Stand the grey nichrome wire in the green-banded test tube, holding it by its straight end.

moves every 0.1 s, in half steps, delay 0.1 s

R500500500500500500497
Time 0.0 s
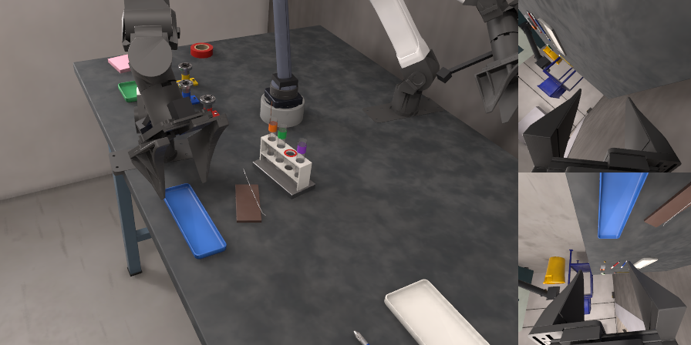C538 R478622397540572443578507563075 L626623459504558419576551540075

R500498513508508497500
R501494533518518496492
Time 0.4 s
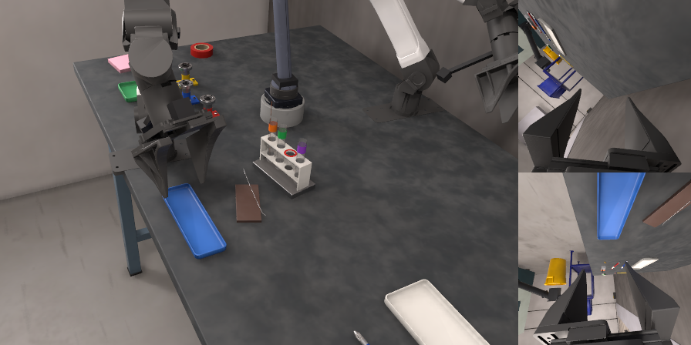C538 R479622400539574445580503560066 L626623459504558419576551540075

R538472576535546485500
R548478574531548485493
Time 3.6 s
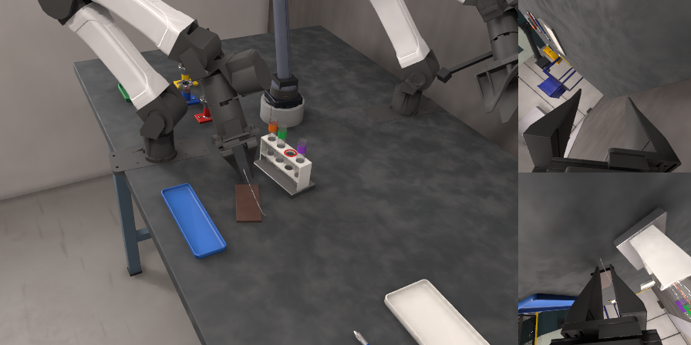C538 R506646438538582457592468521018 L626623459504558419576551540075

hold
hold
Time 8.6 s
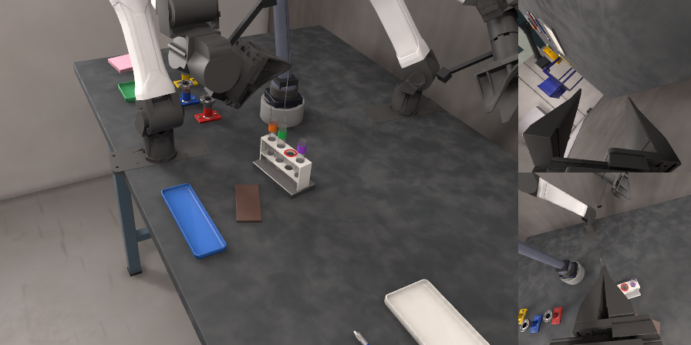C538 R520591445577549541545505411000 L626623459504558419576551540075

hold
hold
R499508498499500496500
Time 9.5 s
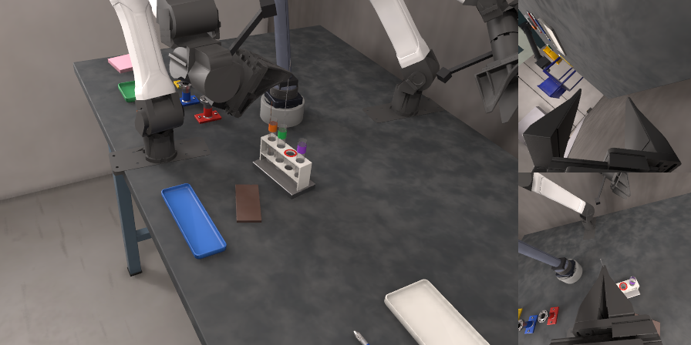C538 R520597444577550540545504411000 L626623459504558419576551540075

R508584487491502499500
R507590489
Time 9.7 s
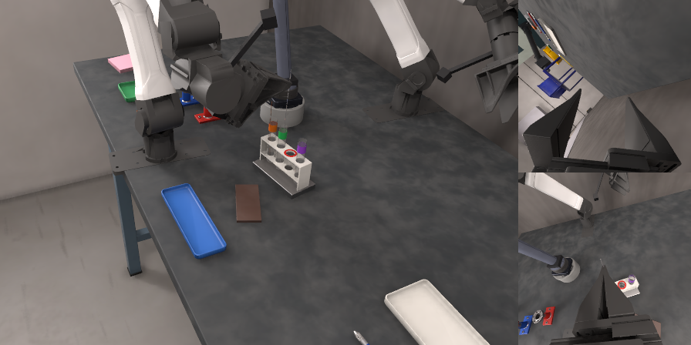C538 R520600443576550540545504411000 L626623459504558419576551540075

R507590489
R505584490494502502500
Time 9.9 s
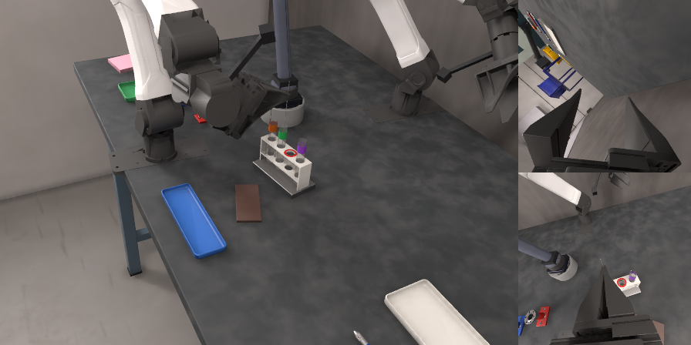C538 R520608444577550540545504411000 L626623459504558419576551540075

R504574492497502503500
R501558496499502504500
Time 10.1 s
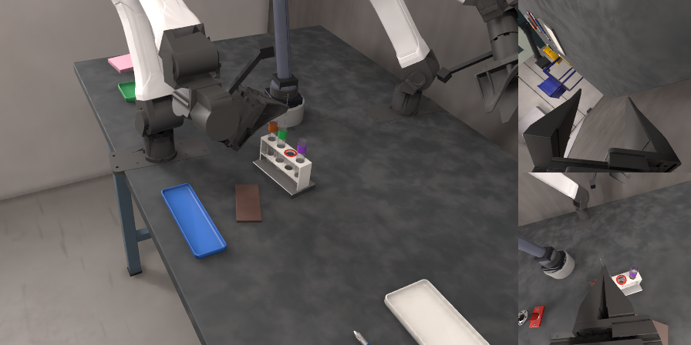C538 R520612444576550540545504411000 L626623459504558419576551540075

R499546498504502505500
R497534499
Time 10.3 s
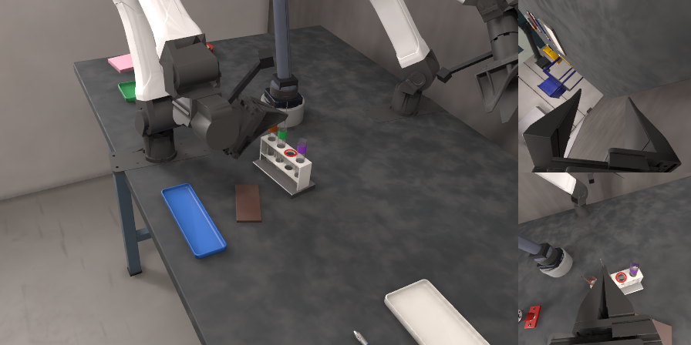C538 R520616444576551540545504411000 L626623459504558419576551540075

hold
R499518498501502504500
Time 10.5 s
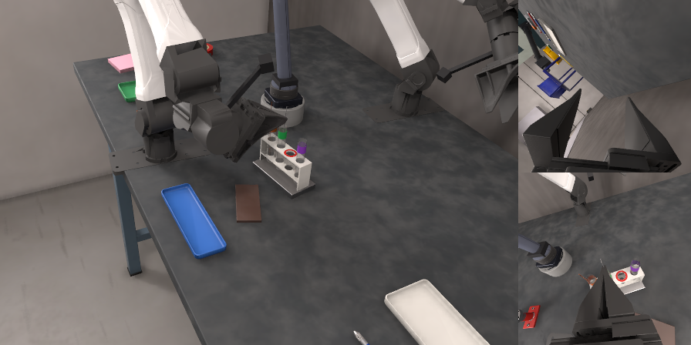C538 R520618444576551541544506411000 L626623459504558419576551540075

hold
hold
R499512498501502504516
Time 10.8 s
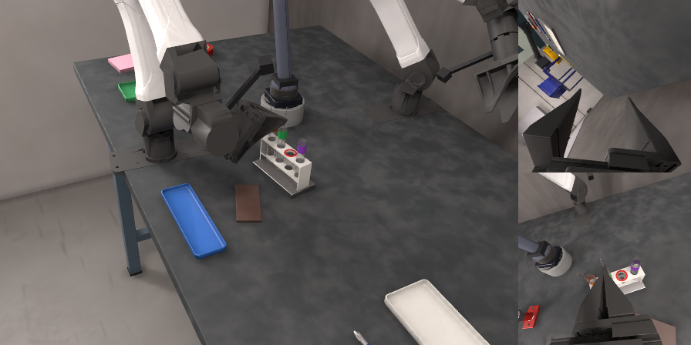C538 R520618444576551541544505411000 L626623459504558419576551540075

hold
hold
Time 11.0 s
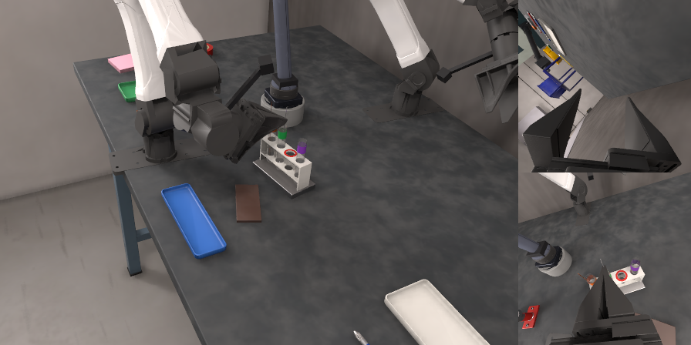C538 R520618444576551541544505411006 L626623459504558419576551540075

hold
R497510499
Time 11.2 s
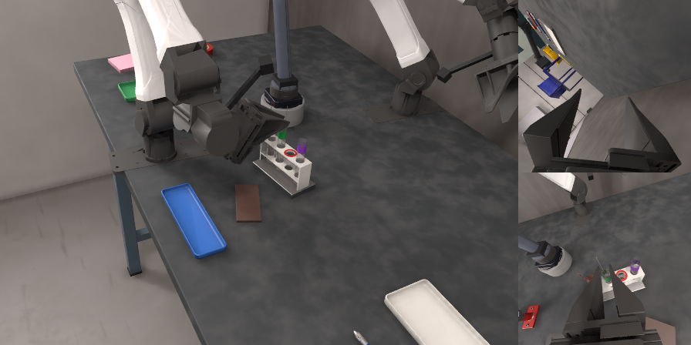C538 R520618444576551541544505411016 L626623459504558419576551540075

R490500502501498502500
R481490505502494499500
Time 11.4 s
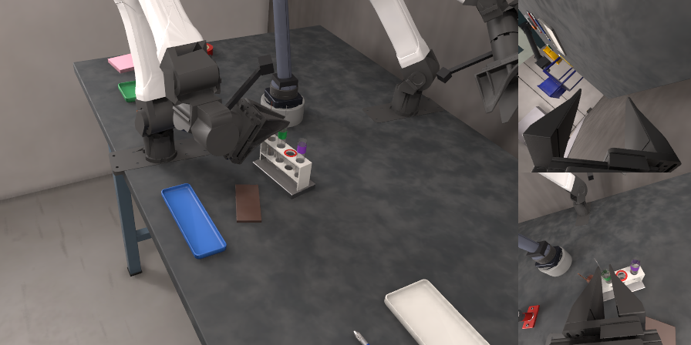C538 R520618444576551541544505411016 L626623459504558419576551540075

R469482507501490497500
R460472506501488497500
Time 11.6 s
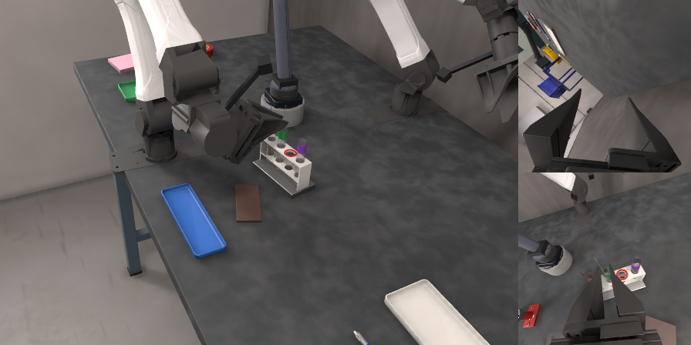C538 R519618444576551541545506411016 L626623459504558419576551540075

R449466501500488500500
R441464496501488502540
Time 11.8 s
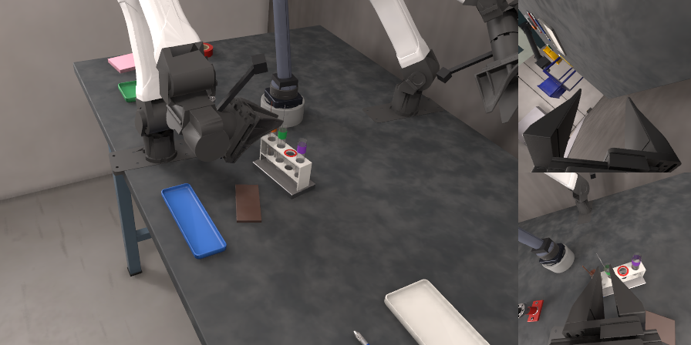C538 R516617443575551542546506411016 L626623459504558419576551540075

R438458488501490504500
R443456482501492504540
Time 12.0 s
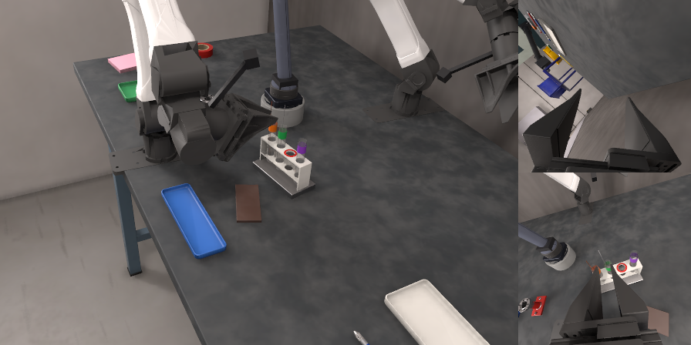C538 R513615441575551541545506411032 L626623459504558419576551540075

R456458478499496503532
R470466475499500503500
